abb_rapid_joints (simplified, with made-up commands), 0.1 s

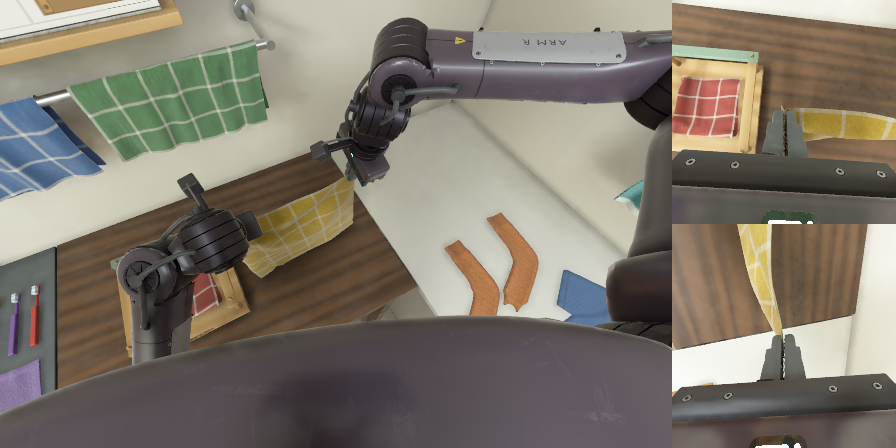R joints 101 37 -101 111 -72 -8 53, 499 -96 1069, 29 11 -95, 90 32 31, 2. L joints -9 5 -11 139 -59 -108 86, 402 160 1048, 53 20 -83, 34 -94 0, 2. Torso joints 833. Base. Head -8 60. Camera 121 -9 1527, 49 -7 -87, -14 -99 0
T_ROB_R: MoveAbsJ [100.9,37.5,-101.3,110.7,-71.7,-8.0,52.9], v10, fine, tool0;
T_ROB_R: g_MoveTo 1.7;
T_ROB_L: MoveAbsJ [-8.6,4.6,-11.2,138.6,-58.7,-107.7,86.1], v10, fine, tool0;
T_ROB_L: g_MoveTo 1.9;
Set_torso [833.1];
Set_base [0.0,0.0,0.0];
Set_head [-7.9,60.1];

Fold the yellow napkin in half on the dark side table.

T_ROB_R: MoveAbsJ [99.7,38.0,-102.3,112.1,-71.9,-8.3,53.6], v150, fine, tool0;
T_ROB_R: g_MoveTo 2.8;
T_ROB_L: MoveAbsJ [-11.1,4.5,-11.9,138.6,-59.5,-107.5,87.8], v150, fine, tool0;
T_ROB_L: g_MoveTo 2.9;
